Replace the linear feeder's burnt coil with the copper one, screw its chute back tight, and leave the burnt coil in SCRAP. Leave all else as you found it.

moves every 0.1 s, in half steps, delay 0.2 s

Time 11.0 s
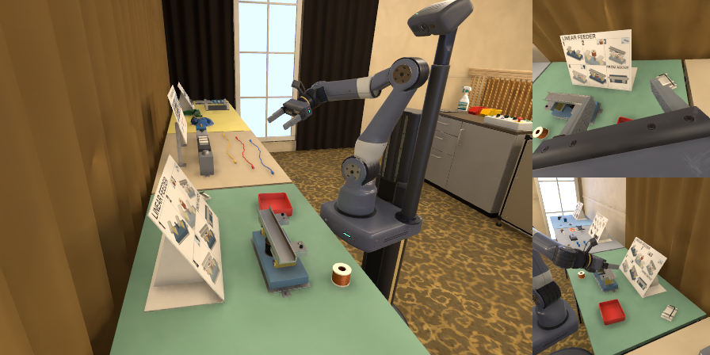C522 R510563531425545452443494582090e611514501

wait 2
R495506512510494501500
R491516521522486499500
R484524527534476498500
R482530525540468499500
R479532517542462499500
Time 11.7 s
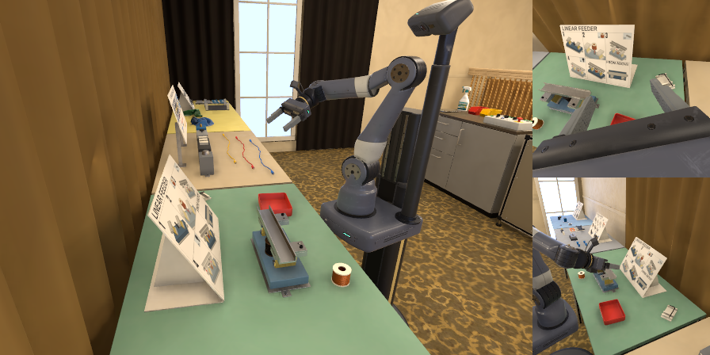C522 R510565533428550451438487578090e609513504

R478532507540458499500
R476530496536454500500
R477530488534452500500
R475528478532452502500
R474526470530452502500
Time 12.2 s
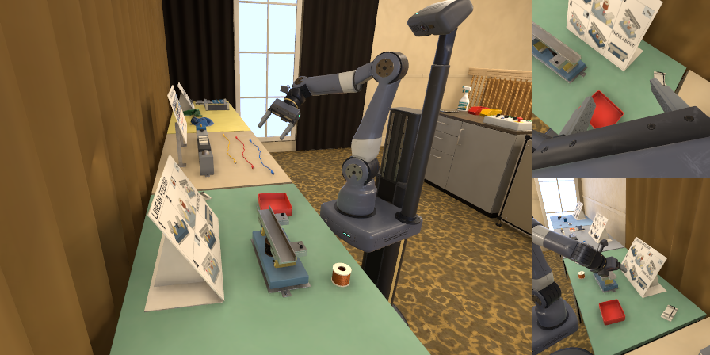C522 R504573536446568450416464541090e600510515

R474524462526450502500
R475522456524450504500
R475522448524448504500
R478522442524446504500
R482522439520448505500
